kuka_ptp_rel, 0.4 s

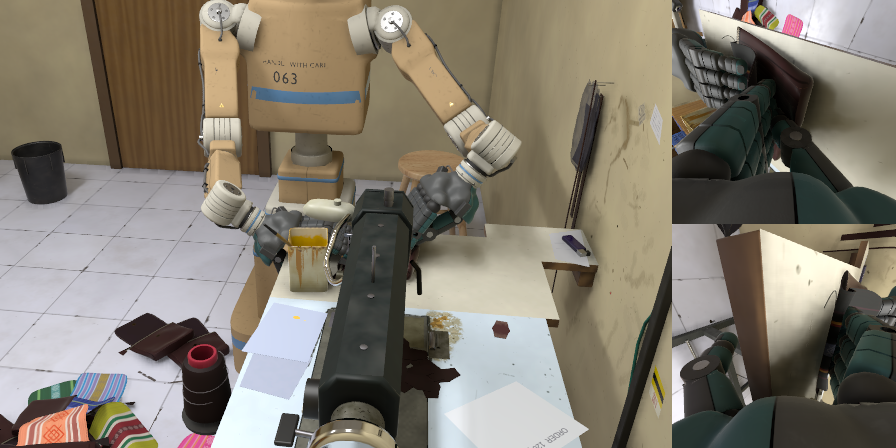R joints 53 -4 46 58 -77 -80, 641 145 711, 0 84 -55, 0 55 84, 143, tips 0 -84 180, 43 85 183, 14 85 183, -14 85 183, -43 85 183. L joints 41 40 71 74 -97 -68, 638 310 784, 16 -59 -80, -19 77 -61, 0, tips 0 -15 184, 43 -23 197, 14 -23 197, -14 -23 197, -43 -23 197. Torso joints 362. Camera 1756 302 1419, -88 -11 -47, -13 99 0

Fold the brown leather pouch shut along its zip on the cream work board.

R: PTP_REL {A1 -0.07, A2 0.03, A3 0.10, A4 0.03, A5 -0.04, A6 0.00}
R: GRIP(125.9)
R: SET_index({index_x 0.0, index_y -2.4, index_z -0.2})
R: SET_middle({middle_x 0.0, middle_y -2.4, middle_z -0.2})
R: SET_ring({ring_x 0.0, ring_y -2.4, ring_z -0.2})
R: SET_little({little_x 0.0, little_y -2.3, little_z -0.5})
L: PTP_REL {A1 2.63, A2 4.87, A3 -2.41, A4 4.02, A5 -2.69, A6 -0.76}
L: SET_index({index_x 0.0, index_y -36.0, index_z 18.2})
L: SET_middle({middle_x 0.0, middle_y -32.1, middle_z 10.2})
L: SET_ring({ring_x 0.0, ring_y -1.1, ring_z 0.2})
